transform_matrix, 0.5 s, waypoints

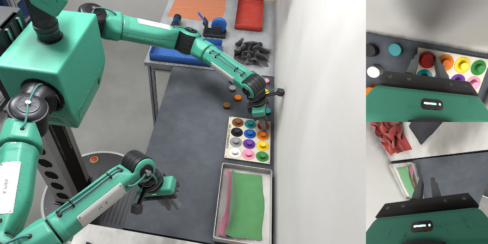R 511 -339 152, 42 1 -91, -91 -1 -42, 20. L 788 161 28, 34 0 -94, 1 -100 0, 41. Base. Camera 636 -818 1092, -13 65 -75, 98 19 0
right matrix: 0.012 -0.905 0.425 0.511 -1.000 -0.011 0.005 -0.339 0.000 -0.425 -0.905 0.152; gripper: 0.020
left matrix: 0.941 0.005 0.339 0.788 0.005 -1.000 0.002 0.161 0.339 0.000 -0.941 0.028; gripper: 0.041
base: 0.000 0.000 0.000

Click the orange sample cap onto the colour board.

right matrix: 0.012 -0.905 0.424 0.512 -1.000 -0.011 0.005 -0.339 0.000 -0.425 -0.905 0.151
left matrix: 0.941 0.004 0.339 0.789 0.003 -1.000 0.004 0.160 0.339 -0.003 -0.941 0.035
